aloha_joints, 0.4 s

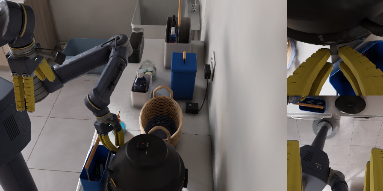R joints 158 0 -124 53 -80 148 143, 446 0 689, 0 0 -100, 39 -92 0, 110. L joints 117 57 -110 135 -124 86 44, 499 252 220, 39 -8 -92, -18 -98 0, 11. Camera 1090 -393 1282, -43 62 -66, 83 55 -2
[2.048, 0.987, -1.920, 2.352, -2.171, 1.501, 0.772, 0.10, 2.749, 0.000, -2.163, 0.925, -1.401, 2.583, 2.492, 1.00]

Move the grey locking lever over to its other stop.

[2.068, 0.985, -1.906, 2.345, -2.148, 1.515, 0.753, 0.08, 2.750, 0.001, -2.163, 0.926, -1.401, 2.582, 2.493, 1.00]
